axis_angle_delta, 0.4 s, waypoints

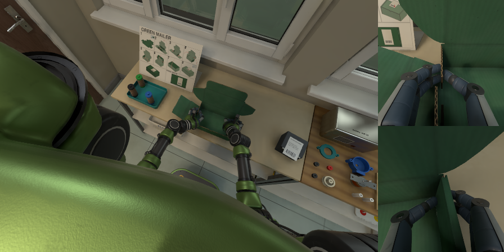R 561 -56 37, 74 -12 -66, -8 -99 9, 13, tips 0 -14 141, 12 16 145, -12 16 144. L 521 172 52, 90 4 -44, 0 -100 -8, 0, tips 0 9 144, 12 -6 146, -12 -4 146. Base. Camera 82 24 909, 35 17 -92, 43 -90 0

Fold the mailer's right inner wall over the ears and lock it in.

right position: -0.2 -0.4 -0.1; rotation: 0.66 0.06 0.75 9.0; gripper: 0.0; thumb: 0.0 1.4 -0.5; index: 0.0 -2.2 -0.8; middle: 0.0 -2.1 -0.8
left position: 0.1 0.0 -0.6; rotation: 0.08 -1.00 -0.04 2.4; thumb: 0.0 -2.0 -1.1; index: 0.0 1.6 -0.8; middle: 0.0 1.7 -0.9
base: 0.0 0.0 0.0
